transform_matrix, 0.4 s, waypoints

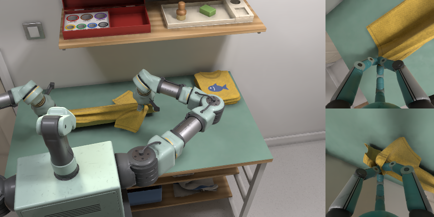R 529 -318 935, 42 -4 -91, 9 100 0, 4, tips 0 -1 145, 13 7 143, -13 9 145. L 567 91 935, 41 -14 -90, -14 -99 9, 1, tips 0 1 146, 1 -9 146, -14 -7 140. Base. Camera -563 -117 1993, 69 -19 -70, -25 -97 1
right matrix: -0.903 0.088 0.420 0.529 0.080 0.996 -0.036 -0.318 -0.422 0.001 -0.907 0.935; gripper: 0.004; thumb: 0.000 -0.001 0.145; index: 0.013 0.007 0.143; middle: -0.013 0.009 0.145
left matrix: 0.902 -0.144 0.406 0.567 -0.092 -0.985 -0.144 0.091 0.421 0.093 -0.902 0.935; gripper: 0.001; thumb: 0.000 0.001 0.146; index: 0.001 -0.009 0.146; middle: -0.014 -0.007 0.140
base: 0.000 0.000 0.000

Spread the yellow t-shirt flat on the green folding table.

right matrix: -0.922 0.088 0.377 0.499 0.083 0.996 -0.031 -0.315 -0.378 0.003 -0.926 0.911; gripper: 0.017; thumb: 0.000 0.021 0.128; index: -0.009 -0.005 0.128; middle: 0.016 -0.009 0.123
left matrix: 0.921 -0.139 0.363 0.537 -0.094 -0.986 -0.139 0.094 0.377 0.094 -0.921 0.910; gripper: 0.021; thumb: 0.000 -0.023 0.128; index: -0.025 0.015 0.119; middle: 0.003 0.001 0.131
